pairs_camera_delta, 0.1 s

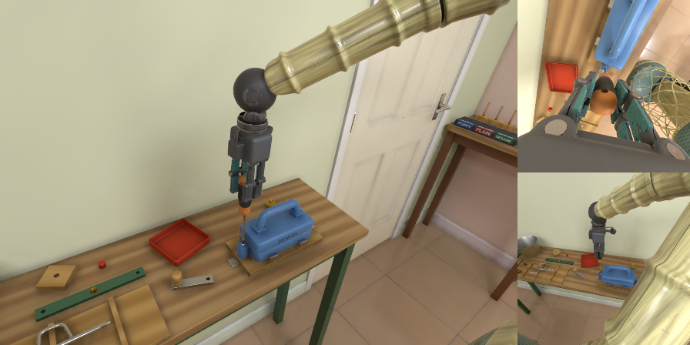R -30 36 716, -10 85 51, 66 44 -60, 32. Base. Camera 1514, 7 -84 -53

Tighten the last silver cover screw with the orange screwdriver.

position x=+0 y=+3 z=+2 rotation rx=-0.9 ry=+20.8 rz=+12.2 grip=-9 | base forward=+0 left=+0 turn_left=+0.0
